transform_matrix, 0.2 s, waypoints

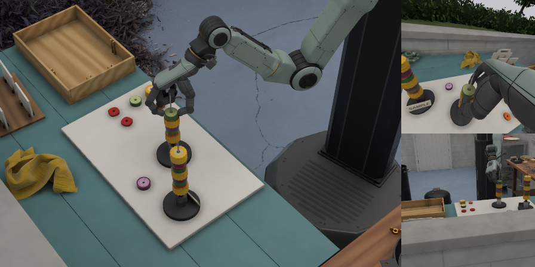R 621 -273 936, 32 27 -91, 64 -77 0, 20, tips 23 29 129, 23 82 131, 8 55 76, -13 52 68. Camera 1543 618 2275, -51 -43 -74, -64 77 -1
matrix: 0.698 0.640 0.321 0.621 0.582 -0.769 0.266 -0.273 0.417 0.002 -0.909 0.936; gripper: 0.020; thumb: 0.023 0.029 0.129; index: 0.023 0.082 0.131; middle: 0.008 0.055 0.076; ring: -0.013 0.052 0.068

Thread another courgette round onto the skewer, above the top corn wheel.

matrix: 0.698 0.640 0.322 0.605 0.582 -0.769 0.266 -0.287 0.417 0.002 -0.909 0.938; gripper: 0.021; middle: 0.008 0.054 0.076
